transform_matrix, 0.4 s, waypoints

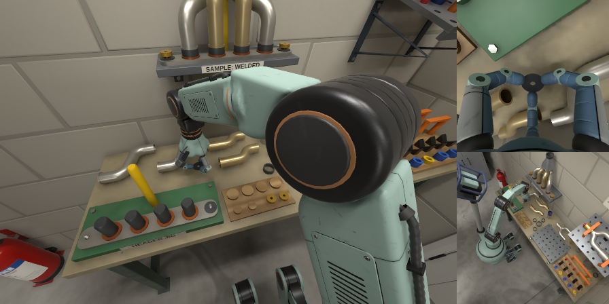R 504 198 804, 0 0 -100, 87 50 1, 31, tips 0 -24 132, 20 11 132, -21 11 132. Base. Head -14 45. Camera 104 190 1259, 69 -18 -70, -25 -97 0
matrix: -0.498 0.867 0.004 0.504 0.867 0.498 0.004 0.198 0.002 0.006 -1.000 0.804; gripper: 0.031; thumb: 0.000 -0.024 0.132; index: 0.020 0.011 0.132; middle: -0.021 0.011 0.132
base: 0.000 0.000 0.000
head: -0.251 0.779

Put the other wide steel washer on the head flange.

matrix: -0.503 0.864 -0.002 0.474 0.864 0.503 -0.005 0.285 -0.003 -0.004 -1.000 0.915; gripper: 0.016; thumb: 0.000 -0.020 0.131; index: 0.015 0.009 0.129; middle: -0.015 0.008 0.129
